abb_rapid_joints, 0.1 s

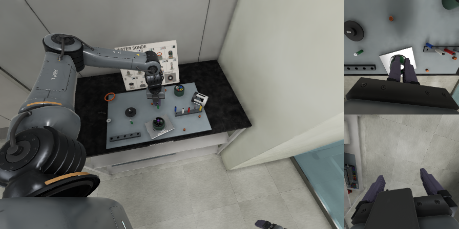R joints 4 1 7 96 1 -100 -8, 455 -300 837, 0 0 -100, 0 -100 0, 94. L joints 92 76 -114 97 -67 -2 -14, 407 496 941, 1 0 -100, 82 -57 1, 12. Torso joints 505. Base. Head 55 59. Camera 199 55 1622, 29 42 -86, 82 -58 0
T_ROB_R: MoveAbsJ [4.4,0.6,7.3,95.9,0.7,-100.3,-8.0], vmax, fine, tool0;
T_ROB_R: g_MoveTo 94.0;
T_ROB_L: MoveAbsJ [91.7,75.6,-114.5,97.0,-66.8,-2.4,-14.0], vmax, fine, tool0;
T_ROB_L: g_MoveTo 12.0;
Set_torso [504.7];
Set_base [0.0,0.0,0.0];
Set_head [54.7,59.4];

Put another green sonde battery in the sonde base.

T_ROB_L: MoveAbsJ [91.8,76.2,-114.1,102.9,-67.6,-4.5,-17.6], vmax, fine, tool0;
T_ROB_L: g_MoveTo 0.0;
